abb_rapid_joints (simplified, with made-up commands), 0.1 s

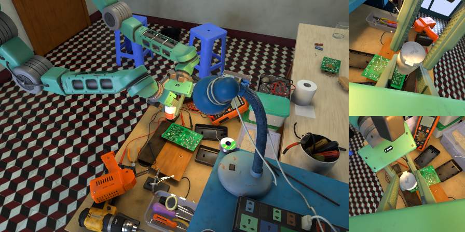R joints -16 -5 25 83 69 -103 148, 457 44 225, 9 64 -76, 99 -13 0, 37. L joints -2 -24 57 50 81 -90 118, 456 27 174, 14 -80 -59, -98 -18 0, 41. Torso joints 281. Base. Camera 831 -543 831, -38 61 -70, 85 53 0
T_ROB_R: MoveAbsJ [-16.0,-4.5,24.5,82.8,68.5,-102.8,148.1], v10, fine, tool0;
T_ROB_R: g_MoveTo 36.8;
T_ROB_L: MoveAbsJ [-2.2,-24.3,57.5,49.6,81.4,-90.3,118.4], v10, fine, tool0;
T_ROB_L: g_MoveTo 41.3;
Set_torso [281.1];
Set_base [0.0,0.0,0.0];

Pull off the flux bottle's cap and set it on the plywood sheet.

T_ROB_R: MoveAbsJ [-16.0,-4.6,25.0,83.1,68.8,-103.5,148.9], v20, fine, tool0;
T_ROB_R: g_MoveTo 29.4;
T_ROB_L: g_MoveTo 36.0;
Set_base [0.0,0.2,0.0];
